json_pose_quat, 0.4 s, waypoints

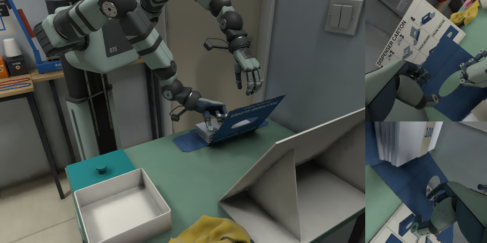R 600 -76 91, 75 -42 -51, 48 88 -1, 27, tips 14 13 91, 13 66 92, 5 38 52, -8 37 47. L 620 13 195, 3 0 -100, -85 52 -3, 35, tips 12 -15 104, 18 -62 105, 3 -63 105, -11 -63 102. Base. Camera 895 -732 516, -49 72 -48, 84 55 -4
{"right": {"position": [0.600, -0.076, 0.091], "rotation": [0.478, 0.214, 0.842, -0.126], "gripper": 0.027, "thumb": [0.014, 0.013, 0.091], "index": [0.013, 0.066, 0.092], "middle": [0.005, 0.038, 0.052], "ring": [-0.008, 0.037, 0.047]}, "left": {"position": [0.620, 0.013, 0.195], "rotation": [0.012, -0.489, 0.872, -0.008], "gripper": 0.035, "thumb": [0.012, -0.015, 0.104], "index": [0.018, -0.062, 0.105], "middle": [0.003, -0.063, 0.105], "ring": [-0.011, -0.063, 0.102]}, "base": [0.000, 0.000, 0.000]}

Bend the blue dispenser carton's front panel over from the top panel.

{"right": {"rotation": [0.479, 0.215, 0.842, -0.125], "gripper": 0.012, "thumb": [0.016, 0.024, 0.088], "index": [0.014, 0.055, 0.088], "ring": [-0.008, 0.036, 0.047]}, "left": {"position": [0.668, -0.059, 0.212], "rotation": [-0.003, -0.473, 0.881, 0.018], "thumb": [0.012, -0.016, 0.104], "index": [0.018, -0.063, 0.106]}}
